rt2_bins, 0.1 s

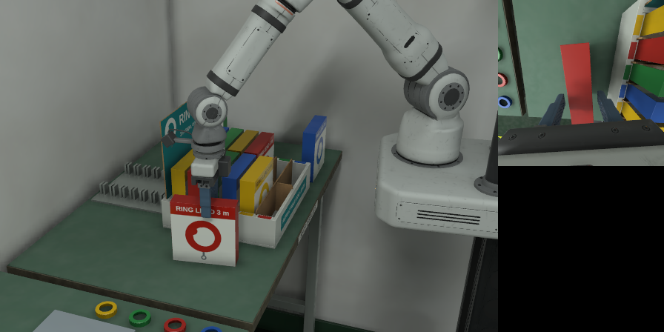R 520 278 135, 0 0 -100, 4 -100 0, 54. Base. Camera 191 1380 772, 19 -88 -43, -98 -22 1

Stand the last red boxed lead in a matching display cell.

0 128 128 128 128 128 128 182 128 128 128
